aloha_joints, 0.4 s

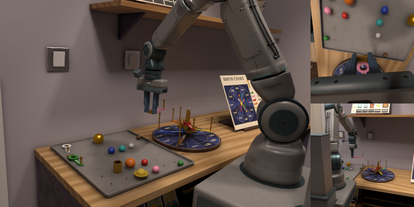R joints -23 24 -30 110 16 51 67, 521 -4 175, 0 1 -100, 99 15 0, 25. Torso joints 507. Base. Camera -127 722 423, 64 -74 -22, -75 -66 6
[-0.406, 0.413, -0.519, 1.912, 0.271, 0.888, 1.173, 0.23, 0.507, 0.000, 0.000, 0.000]

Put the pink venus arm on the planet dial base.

[-0.128, 0.412, -0.514, 1.866, 0.256, 0.934, 0.738, 0.01, 0.507, 0.000, 0.000, 0.000]
